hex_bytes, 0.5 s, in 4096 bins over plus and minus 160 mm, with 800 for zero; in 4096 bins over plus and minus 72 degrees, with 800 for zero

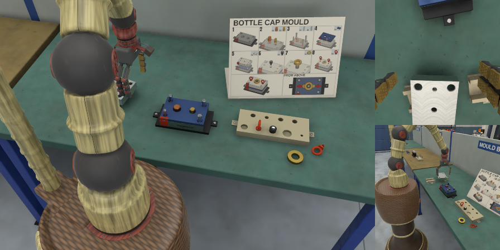R -208 839 956, 1 100 -1, -35 -1 -94, 132. Base. Camera 1807, -1 75 67, 100 2 0

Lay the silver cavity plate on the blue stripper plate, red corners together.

3257998B68067FB86F00E800800800
